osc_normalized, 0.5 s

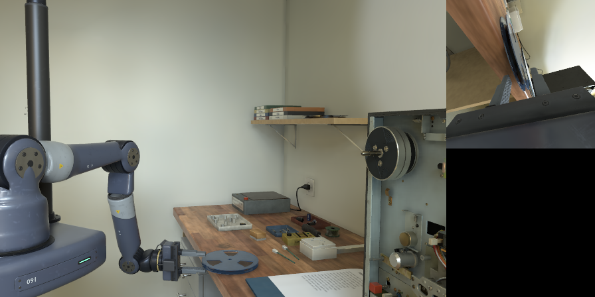R 205 510 8, 92 40 1, 0 0 100, 40. Camera 806 -439 434, -49 87 -6, 87 49 0

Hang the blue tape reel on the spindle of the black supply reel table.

[0.048, 0.024, -0.003, 0.000, 0.000, 0.000, 1.00]
